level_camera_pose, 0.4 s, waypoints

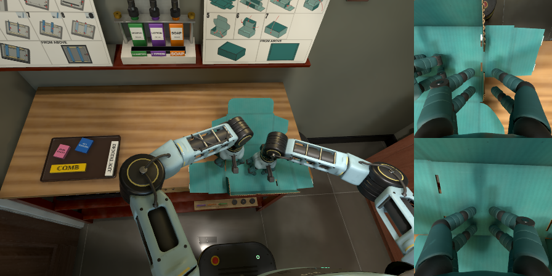R 261 841 315, 0 100 0, -99 1 -10, 20, tips 19 -19 130, 19 18 130, -19 18 130, -19 -19 130. L 124 769 318, 0 100 0, -100 0 -5, 27, tips 18 22 131, 19 -22 131, -19 -22 131, -19 23 131. Base. Camera 1637, 5 88 47, 100 -6 0
R565710329500600500401501490020t500500500i500500500m500500500r500500500 L531692330500600500400500495027t500500500i500500500m500500500r500500500 B500500500

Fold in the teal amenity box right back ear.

R566712329500600500401500490028t500497501i500504501m500503501r500497501 L531704330500600500400500495009t500494500i500507500m500507500r500492500
